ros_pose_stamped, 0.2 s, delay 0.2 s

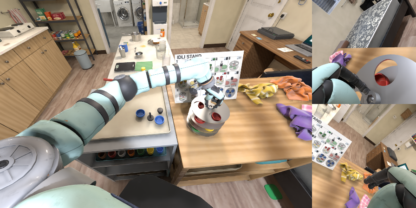R 393 -367 529, 0 0 -100, 100 0 0, 81, tips 13 -10 103, 18 89 104, 3 89 105. L 520 -72 167, 4 -2 -100, -3 100 -2, 9, tips 16 -23 105, 15 -52 106, 6 -37 53. Base. Head 22 45. Camera 100 28 579, 61 26 -74, 37 -93 -2
right_pose: {position: {x: 0.3929, y: -0.3675, z: 0.5294}, orientation: {x: -0.707, y: -0.707, z: -0.001, w: 0.001}}
right_gripper: {position: 0.0806}
right_thumb: {thumb_x: 0.0126, thumb_y: -0.0103, thumb_z: 0.1033}
right_index: {index_x: 0.0178, index_y: 0.0890, index_z: 0.1043}
right_middle: {middle_x: 0.0034, middle_y: 0.0895, middle_z: 0.1053}
left_pose: {position: {x: 0.5201, y: -0.0718, z: 0.1665}, orientation: {x: -0.015, y: 1.000, z: -0.010, w: 0.021}}
left_gripper: {position: 0.0091}
left_thumb: {thumb_x: 0.0155, thumb_y: -0.0229, thumb_z: 0.1046}
left_index: {index_x: 0.0150, index_y: -0.0518, index_z: 0.1060}
left_middle: {middle_x: 0.0057, middle_y: -0.0374, middle_z: 0.0531}
base: {forward: 0.0000, left: 0.0000, turn_left: 0.000}
head: {pan: 0.378, tilt: 0.782}

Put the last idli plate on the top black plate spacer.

right_pose: {position: {x: 0.3929, y: -0.3677, z: 0.5294}, orientation: {x: -0.707, y: -0.707, z: -0.001, w: 0.000}}
left_pose: {position: {x: 0.5200, y: -0.0722, z: 0.1603}, orientation: {x: -0.015, y: 1.000, z: -0.010, w: 0.021}}
left_gripper: {position: 0.0000}
left_thumb: {thumb_x: 0.0172, thumb_y: -0.0421, thumb_z: 0.0985}
left_index: {index_x: 0.0160, index_y: -0.0336, index_z: 0.0983}
left_middle: {middle_x: 0.0057, middle_y: -0.0374, middle_z: 0.0530}
base: {forward: 0.0000, left: 0.0001, turn_left: 0.000}
